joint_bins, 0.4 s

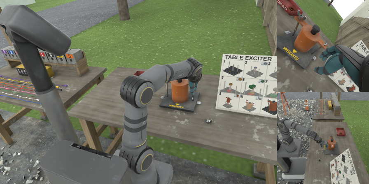R joints 19 4 -3 101 20 42 -32, 502 -119 971, 0 1 -100, 100 -1 0, 32, tips 12 17 105, 20 61 106, 6 61 105. Torso joints 427. Base. Camera -334 -270 1532, 73 41 -54, 41 -90 -13

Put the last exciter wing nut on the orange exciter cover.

155 139 116 150 176 117 51 101 128 128 128 128 128 128 128 128 128 128 128 128 128
